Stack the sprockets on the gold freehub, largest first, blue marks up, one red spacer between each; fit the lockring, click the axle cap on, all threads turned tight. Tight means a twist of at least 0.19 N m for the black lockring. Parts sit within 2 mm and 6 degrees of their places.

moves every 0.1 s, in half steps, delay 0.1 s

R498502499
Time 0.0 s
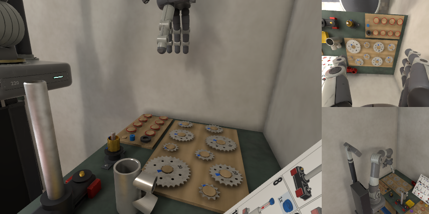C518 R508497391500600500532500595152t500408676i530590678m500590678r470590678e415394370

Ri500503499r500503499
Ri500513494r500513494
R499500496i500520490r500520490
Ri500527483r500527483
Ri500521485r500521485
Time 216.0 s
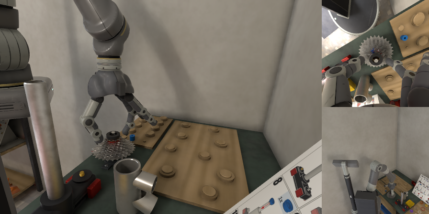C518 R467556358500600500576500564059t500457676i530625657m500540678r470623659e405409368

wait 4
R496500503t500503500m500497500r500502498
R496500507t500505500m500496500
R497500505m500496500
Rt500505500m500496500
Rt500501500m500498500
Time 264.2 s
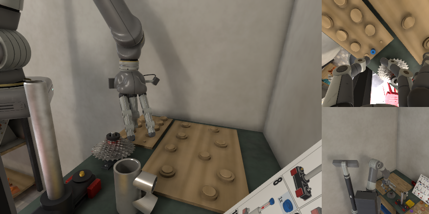C518 R476559383500600500543500410028t500473676i530624657m500524678r470625657e413411379

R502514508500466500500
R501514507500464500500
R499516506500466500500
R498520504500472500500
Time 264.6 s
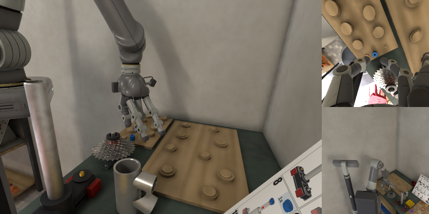C518 R476562385500600499566500425028t500473676i530624657m500524678r470625657e416413378

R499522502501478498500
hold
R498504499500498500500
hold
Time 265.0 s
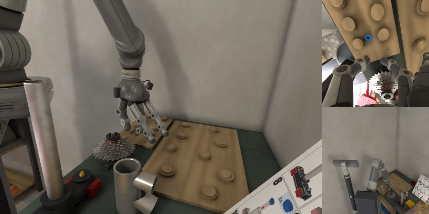C518 R477566386500600500575500434028t500473676i530624657m500524678r470625657e420414377

hold
R502494508
R504488518500502500500
R507490524500510500500
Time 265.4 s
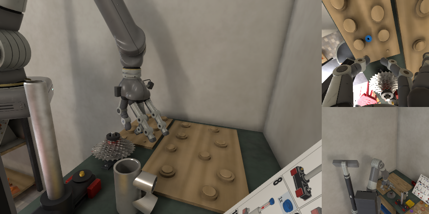C518 R477564387500600499575500434028t500473676i530624657m500524678r470625657e420414378

R508496527500520500500
R509500525500528500500
R507502524501530498500
R507502524503530499500
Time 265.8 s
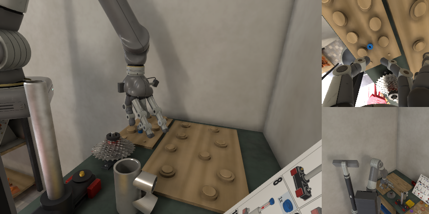C518 R479563393500600499563500422028t500473676i530624657m500524678r470625657e420414381

R507500524502532501500
R507502524500532500500
R507504522500530500500
R505508516500524500500
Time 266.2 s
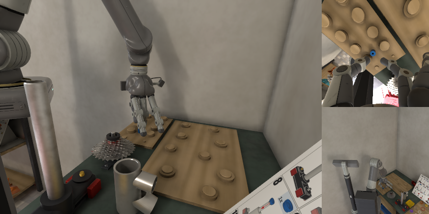C518 R481564399500600500542500409028t500473676i530624657m500524678r470625657e421415384

R503514511501516498500
R501512507501508498500
hold
R498500499
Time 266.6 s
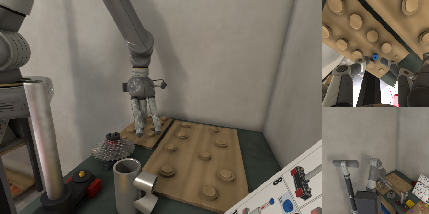C518 R482566401500600500532500405028t500473676i530624657m500524678r470625657e424416386

R497500496500500500500
R498502499
R498514499
R498526499
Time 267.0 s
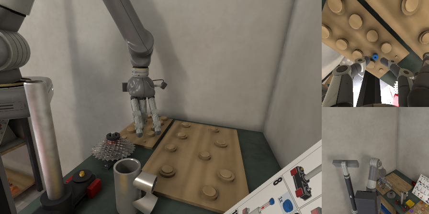C518 R482566401500600500532500405028t500473676i530624657m500524678r470625657e424416386

R498524499
R496518498
R496510498
R498506499
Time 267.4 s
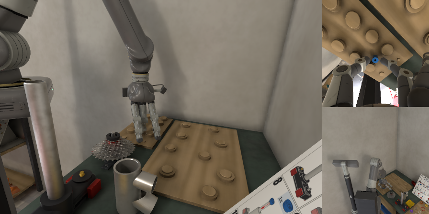C518 R482571401500600500532500405028t500473676i530624657m500524678r470625657e427418387

hold
hold
Rt500505500m500496500
Rt500506500m500490500
Rt500506500m500495500
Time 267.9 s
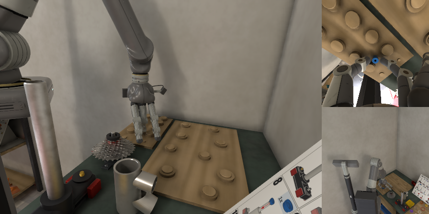C518 R482571401500600500532500405024t500475676i530624657m500522678r470625657e428419387

Rt500506500m500494500
Rt500503500m500499500
Rt500503499i500499501m500494498r500499501
Rt500505497i500494505m500490496r500493506
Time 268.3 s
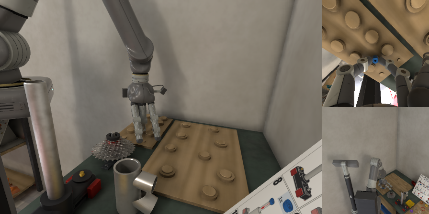C518 R482571401500600500532500405015t500480677i530624657m500518679r470625657e428419387

Rt500507497i500493506m500487495
R498500499t500507497i500492506r500492506
R498494499t500508497i500492506r500492506
R499486497i500492506r500492506
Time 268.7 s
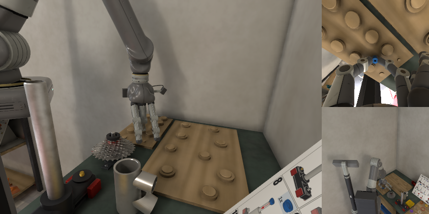C518 R482571401500600500532500405013t500480676i530616663m500516678r470616664e428419387

R497472494i500492505r500492505
R492462485i500492505m500488495r500492505
R484452462500502500500i500492505r500492505
R479448441500504500500i500492505r500492505
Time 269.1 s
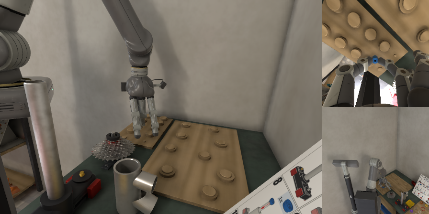C518 R481564399500600500532500405013t500480676i530607670m500516678r470606670e423416386

R472448426i500492504r500492504
R468448419500502500500i500493503r500495502
R467450417499504502500i500494502r500496501
R468456415499504502500r500496501
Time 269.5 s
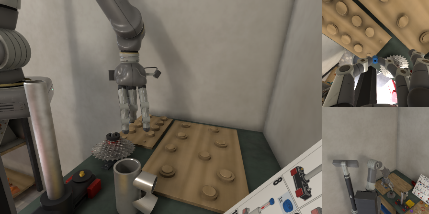C518 R475551382501600500529500404013t500480676i530597675m500516678r470598675e408410380

R470466416499504502500
R472476421
R476494435499502502500
R480512448499504502500
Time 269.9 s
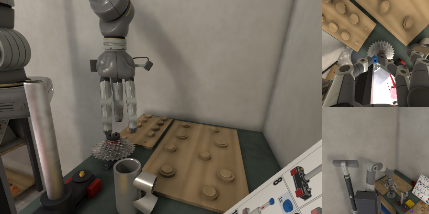C518 R469544365500600500527500404013t500480676i530594676m500516678r470594676e397407376

R487522468
R493524487
R497516496
hold
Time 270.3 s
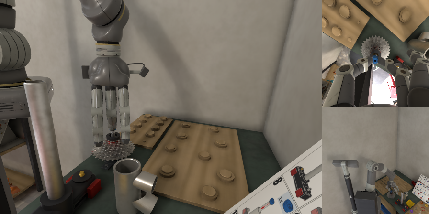C518 R467549359499600500525500403013t500480676i530594676m500516678r470594676e399408375

hold
R498504499498500499500
R499508497
R499510497
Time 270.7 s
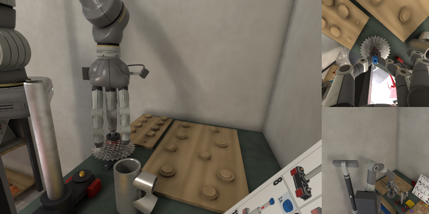C518 R467549359500600499526499403013t500480676i530594676m500516678r470594676e400408375

R499510497
R498512499
R498512499
R498510499
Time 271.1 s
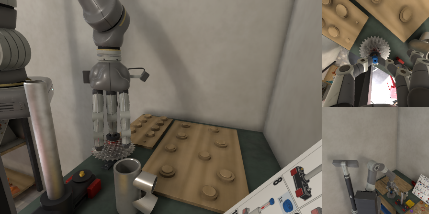C518 R467552359500600499525499403013t500480676i530594676m500516678r470594676e402408375

R496508498
R496506498
hold
hold
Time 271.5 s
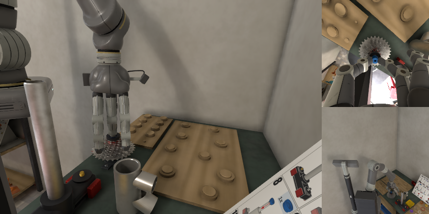C518 R467553359500600499525499403013t500480676i530594676m500516678r470594676e403409374

Rt500505498m500491497
Rt500502499m500497499
R498500499t500499500m500501500
Rt500498500m500502500
Rt500497500m500503500
